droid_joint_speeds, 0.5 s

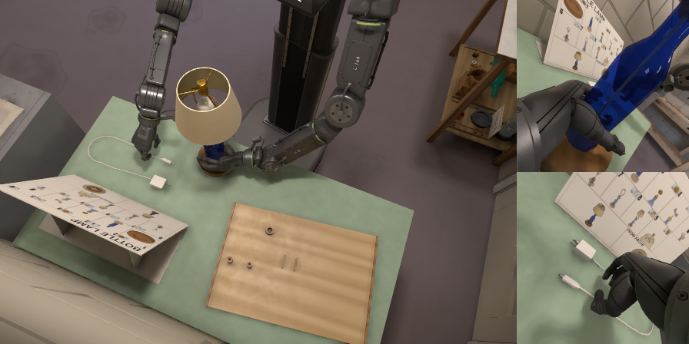R joints 17 23 -36 74 14 -42 26, 532 -184 47, 0 1 -100, 99 13 0, 12, tips 14 22 91, 15 57 92, 5 37 63, -8 33 55, -18 33 50. L joints 27 18 -84 48 25 40 97, 424 -29 66, -13 -97 -19, -99 13 0, 81, tips 12 11 103, 18 -89 104, 3 -90 105, -10 -90 102, -24 -88 86. Torso joints 883. Base. Camera 789 371 1126, -33 -20 -92, -56 83 2

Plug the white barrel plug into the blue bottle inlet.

[0.00, 0.00, 0.00, 0.00, 0.00, 0.00, 0.00, 0.85, 0.000, 0.000, 0.000, 0.000, 0.000, 0.000, 0.000, 0.000, 0.000, 0.000, 0.000, 0.000, 0.000, 0.000, 0.000, 0.00, 0.00, 0.00, 0.00, 0.00, 0.00, 0.00, 0.22, 0.000, -0.031, 0.002, 0.000, 0.020, 0.003, 0.000, 0.018, 0.001, 0.000, 0.020, 0.000, 0.000, 0.013, 0.006, 0.000, 0.000, 0.000, 0.000]
